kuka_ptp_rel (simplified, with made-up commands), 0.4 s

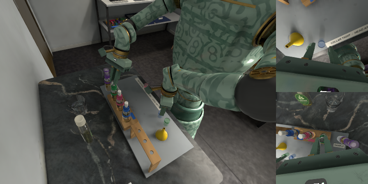R joints 56 26 -57 110 81 -117 81, 502 -86 165, 35 13 -93, 36 -93 0, 15. L joints 99 23 -127 122 89 -68 84, 334 101 73, 0 0 -100, -63 -78 0, 45. Torso joints 321. Base. Camera 645 369 607, -35 -57 -74, -88 47 6

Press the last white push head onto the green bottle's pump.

R: PTP_REL {A1 -1.11, A2 -0.12, A3 -0.11, A4 -0.85, A5 -1.94, A6 1.64, A7 -1.53}
R: GRIP(7.6)
L: PTP_REL {A1 -0.03, A2 -0.01, A3 0.03, A4 -0.21, A5 0.16, A6 0.06, A7 -0.27}
